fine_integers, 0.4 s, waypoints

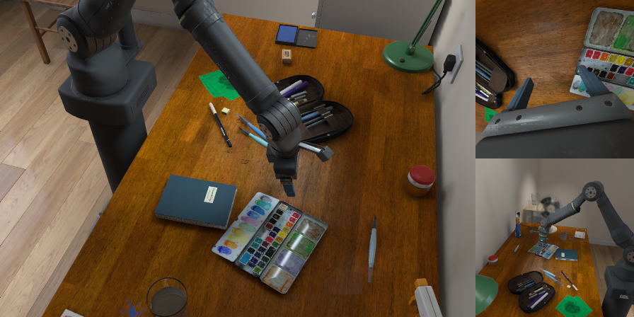R 193 594 83, -22 18 -96, 97 12 -20, 92. Camera 884 644 903, -64 -17 -75, -27 96 1
19328,59393,8295,-19109,-21206,190,9160

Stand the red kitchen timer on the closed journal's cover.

14346,73231,8311,-18150,-20967,-2661,9160
